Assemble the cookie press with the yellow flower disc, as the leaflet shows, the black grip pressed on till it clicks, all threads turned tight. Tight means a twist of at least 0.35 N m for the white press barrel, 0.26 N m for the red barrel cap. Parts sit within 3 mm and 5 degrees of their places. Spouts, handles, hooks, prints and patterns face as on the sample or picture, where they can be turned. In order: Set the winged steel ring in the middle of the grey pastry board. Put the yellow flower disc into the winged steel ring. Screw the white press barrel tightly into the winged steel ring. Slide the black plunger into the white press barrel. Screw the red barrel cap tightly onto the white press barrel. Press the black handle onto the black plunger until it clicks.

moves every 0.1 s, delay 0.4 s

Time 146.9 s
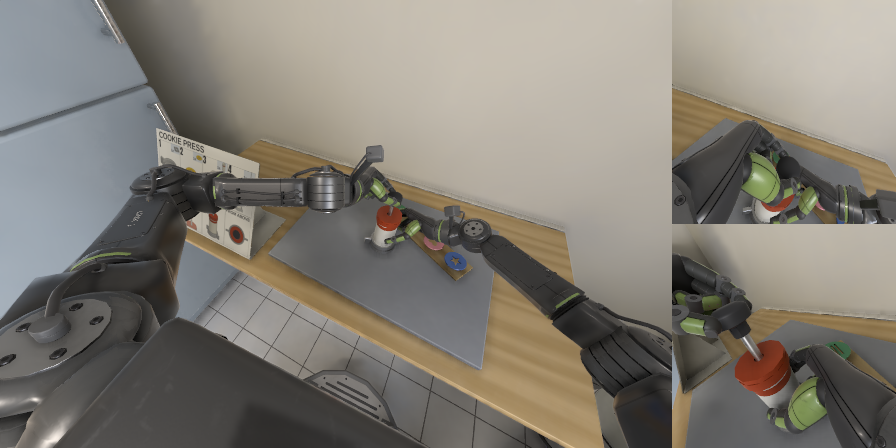C550 R535627352415553492491501600051t515513624i524579626m507581625r490543556l478542551e602590261 L535593351580560502502500400020t517480625i515435625m506455563r490457556l478458551e421571327

L500505499t505457482i508540479
L500505499
hold
hold
hold
Rt502520497i499490499m500491499 Lt502477494i503522492
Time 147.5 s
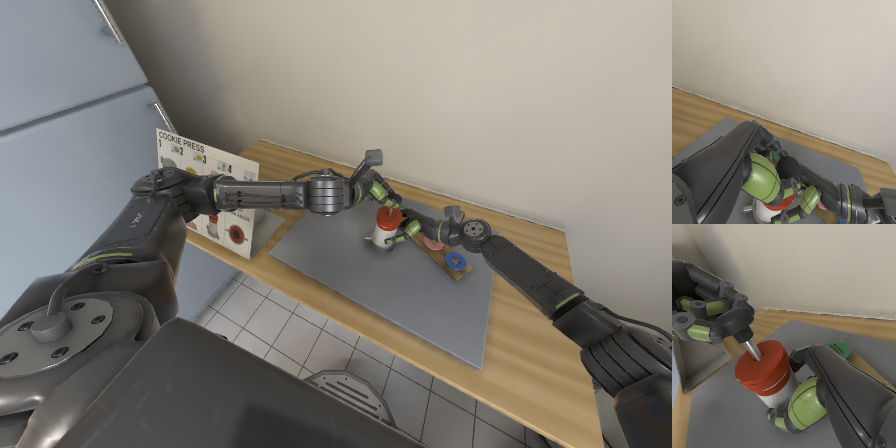C550 R535627352415553492491501600051t515513624i524579626m507581625r490543556l478542551e602590261 L535594351580560502502500400020t518480625i515435625m506455563r490457556l478458551e421572327

R500498499t500499500i500499500m500499500 Lt500501500i500501500
Rt500498500i500502500m500502500 Lt500502500i500498500
Rt500496500i500504500m500504500 Lt500503500i500496500
Rt500490500i500510500m500510500r500499502l500499501 Lt500507500i501489500m500500502r500501502l500501501
Rt501483499i500516500m500516500r500497503l501498505 Lt499514499i501479499m500501506r500503503l501503503
Rt501489500i500511500m500510500r500499505l500499504 Lt498509500i500485500m500502508r500502506l500501504
Rt500496500r500499503l501498504 Lt498503500m500501508r500501504l501501503
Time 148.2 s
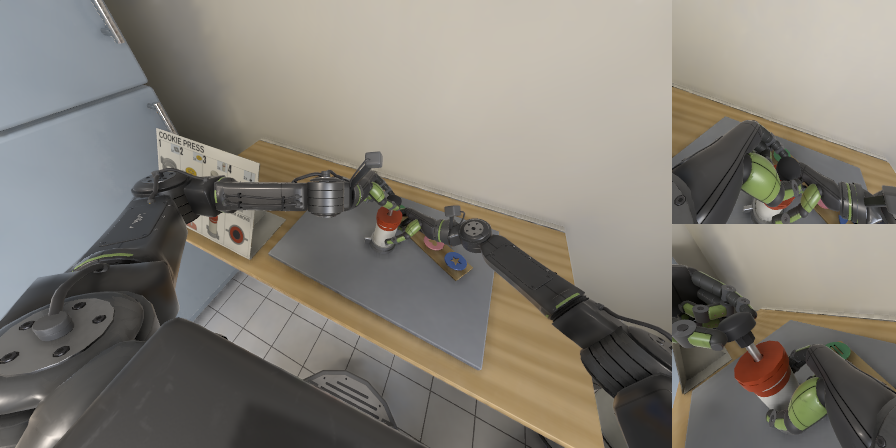C550 R535627352415553492491500600056t514510624i524581626m507582625r490543556l478542551e602590261 L535595351580560502502500400024t518482625i515433626m506455563r490457556l478458551e421572326

Rr500500502l501499505 Ll501501506
Rt500502500r500501504 Lt499498500i500501500m500500503r500499504
R501499499r500500504l500501503
Rl500500501 L499498499m500500501r500500502
R504498499l500500501 L498496499r500500502
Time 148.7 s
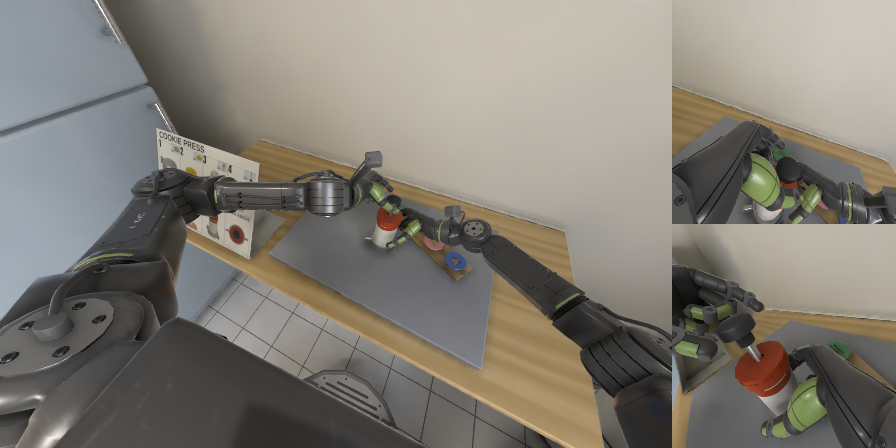C550 R536627352415553493491500600083t515497624i524595626m507596625r490541561l478539555e602590261 L535595351580560501502500400042t516493625i515415625m506457572r490460561l478460555e421572327

R508496499r500499501 L496492498
R515495500 L493488498r500501501
R521493500r500499501e505495499 L489483498
R527488501r500500501e507491498 L485478498
R530480501 L481472498
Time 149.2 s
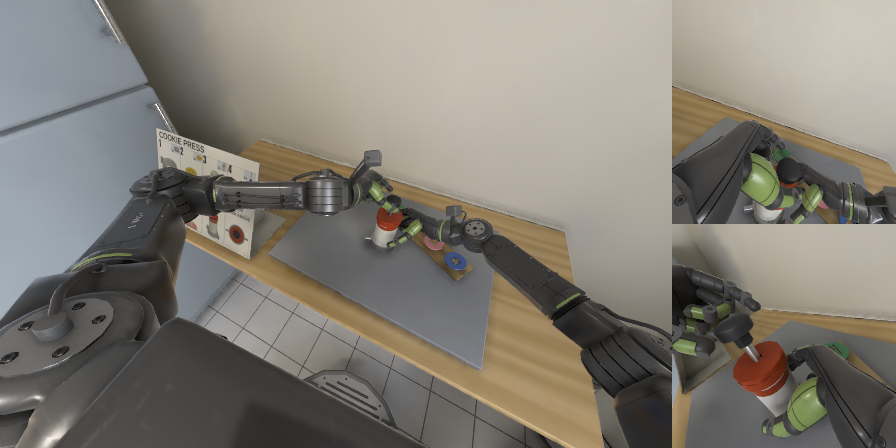C550 R537627352415553493491500600082t515499624i524595626m507595625r490541565l479539559e602590261 L535594351580560501502500400040t515491624i515416625m506456574r490459565l479461559e421572327

R531471501 L476470498e477478492
R532464501 L471470498
R532465501 L469473498
R530472501 L470479498
R526483501 L474488498
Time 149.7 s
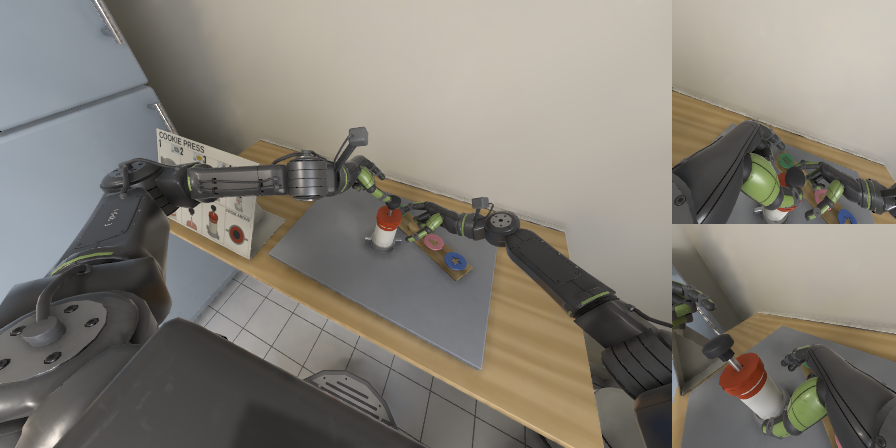C550 R550621353415553493491500600082t515499624i524595626m507595625r490540566l479539560e606586259 L527583351580560502502500400040t515491624i515416625m506456574r490460566l479461559e414566325

R520493501 L481495498
R513499501 L489499499
hold
hold
hold
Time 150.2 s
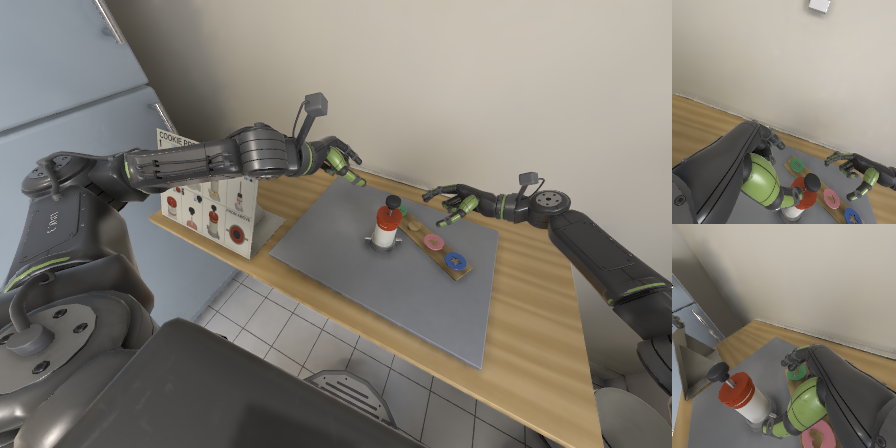C550 R566607354415553493491500600082t515499624i524595626m507595625r490540566l479539560e611579259 L512573351579561502502500400040t515491624i515416625m506456574r490460566l479461559e400558317

R500499498
L500499498
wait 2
R501499499
hold
R500499499
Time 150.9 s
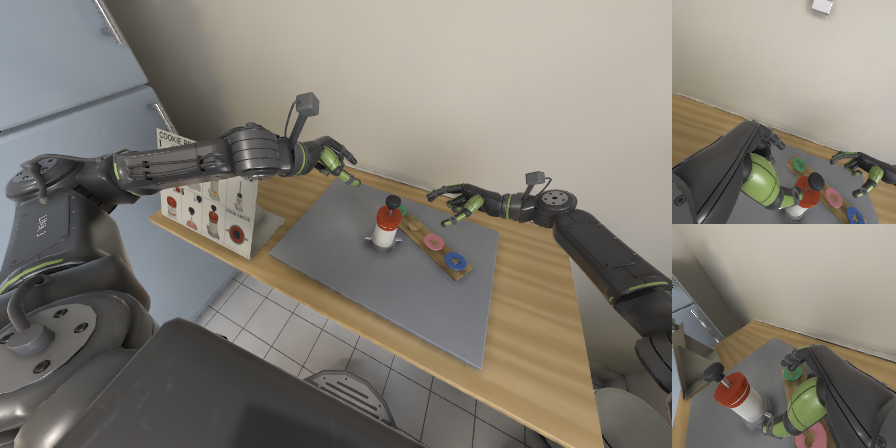C550 R568607355415553493491500600082t515499624i524595626m507595625r490540566l479539560e610579259 L510574350579561502502500400040t515491624i515416625m506456574r490460566l479461559e397557314

hold
hold
hold
hold
hold
hold
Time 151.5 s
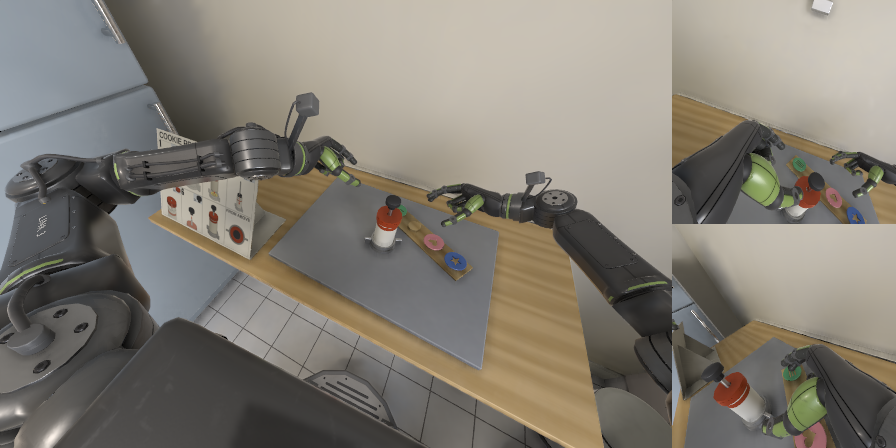C550 R568608355415553493491500600082t515499624i524595626m507595625r490540566l479539560e610579259 L510574351579561502502500400040t515491624i515416625m506456574r490460566l479461559e397557314

hold
hold
hold
hold
hold
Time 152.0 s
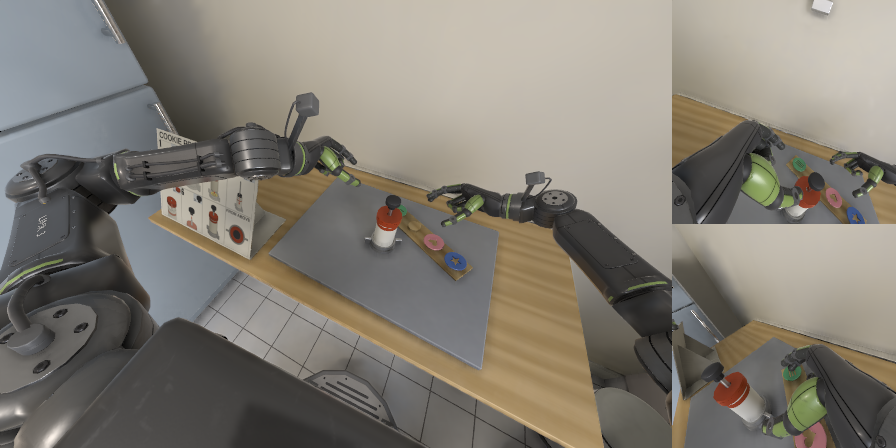C550 R568608355415553493491500600082t515499624i524595626m507595625r490540566l479539560e610579259 L510574351579561502502500400040t515491624i515416625m506456574r490460566l479461559e397557314

done
